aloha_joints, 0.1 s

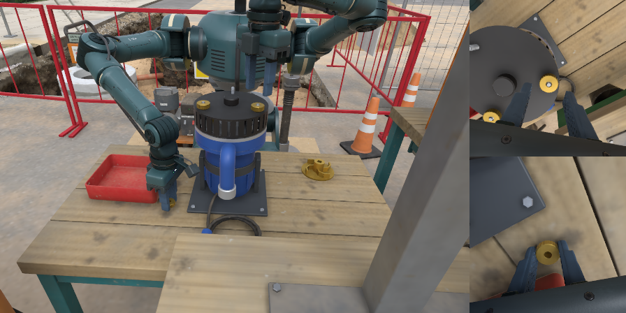R joints 97 29 -119 84 -81 66 -23, 513 -161 734, 0 -1 -100, 97 -26 0, 29. L joints 119 18 -94 78 -63 100 -165, 468 56 1041, -1 -1 -100, 73 69 -1, 44. Torso joints 264. Base. Camera 1110 24 1260, -85 -2 -53, -4 100 3
[2.084, 0.316, -1.647, 1.359, -1.098, 1.748, -2.888, 0.40, 1.695, 0.501, -2.077, 1.474, -1.411, 1.151, -0.400, 0.26, 0.264, 0.000, 0.000, 0.000]

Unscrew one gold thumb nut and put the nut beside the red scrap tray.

[2.083, 0.314, -1.648, 1.355, -1.098, 1.749, -2.890, 0.40, 1.690, 0.499, -2.079, 1.472, -1.413, 1.146, -0.399, 0.01, 0.264, 0.000, 0.000, 0.000]
